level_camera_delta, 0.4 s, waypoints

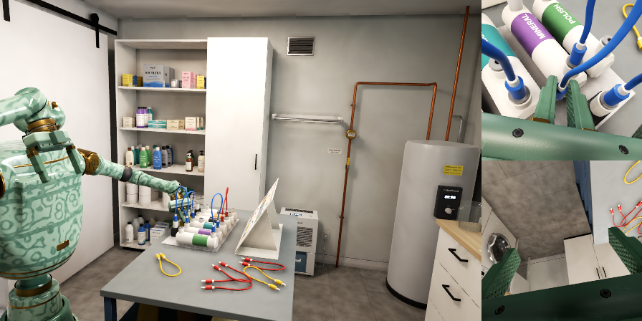R -492 207 844, 41 91 -10, 22 1 97, 110. L -247 568 1446, 46 58 -68, -85 6 -52, 14. Base. Camera 642, 1 17 98, 100 -4 0

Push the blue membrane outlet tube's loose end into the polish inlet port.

R499500500 L478469529464478466487 B500500500
